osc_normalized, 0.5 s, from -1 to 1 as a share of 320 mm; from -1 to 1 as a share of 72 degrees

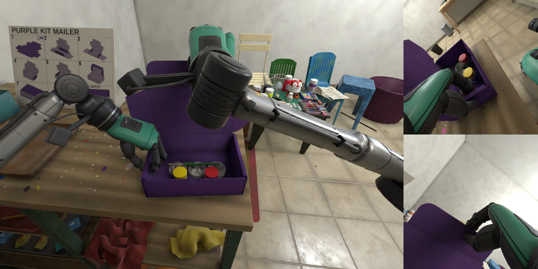R 600 -11 1065, 76 0 -65, 65 -1 76, 0, tips 15 39 124, 23 55 126, 8 53 126, -10 42 56, -22 42 51. L 500 119 856, 0 1 -100, 0 100 1, 5, tips 15 -38 124, 23 -58 125, 7 -58 124, -10 -43 56, -22 -42 51. Base. Head -2 26. Camera 197 -2 1207, 77 -3 -64, -3 -100 1

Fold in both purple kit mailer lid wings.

[-0.053, 0.000, -0.056, -0.001, -0.269, -0.001, 1.00, -0.002, -0.004, 0.004, 0.000, -0.003, -0.001, 0.000, 0.000, 0.000, 0.000, 0.000, 0.000, 0.000, 0.000, 0.000, 0.000, 0.000, 0.000, 0.000, 0.000, 0.000, 1.00, 0.000, 0.000, 0.000, 0.000, 0.000, 0.000, 0.000, 0.000, 0.000, 0.000, 0.000, 0.000, 0.000, 0.000, 0.000, 0.000, 0.000, 0.000, 0.000, 0.000]
